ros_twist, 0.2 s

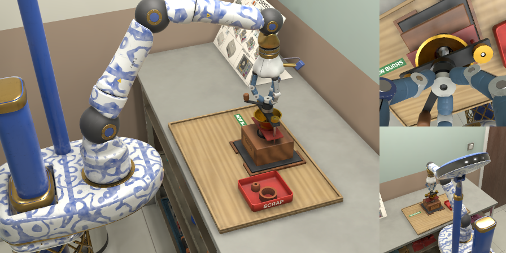R 571 1 221, 0 1 -100, -82 -57 -1, 20, tips 0 -17 146, 18 7 146, -13 11 146. Base. Camera -11 -1308 1115, 20 80 -57, 96 -28 -6

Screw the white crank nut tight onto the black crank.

twist: {linear: {x: 0.004, y: -0.003, z: 0.000}, angular: {x: 0.00, y: -0.01, z: -0.20}}
gripper: {position: 0.005}
thumb: {thumb_x: 0.000, thumb_y: 0.000, thumb_z: 0.000}
index: {index_x: -0.001, index_y: 0.005, index_z: 0.005}
middle: {middle_x: -0.006, middle_y: -0.005, middle_z: 0.000}
cmd_vel: {linear: {x: 0.000, y: 0.000}, angular: {z: 0.00}}
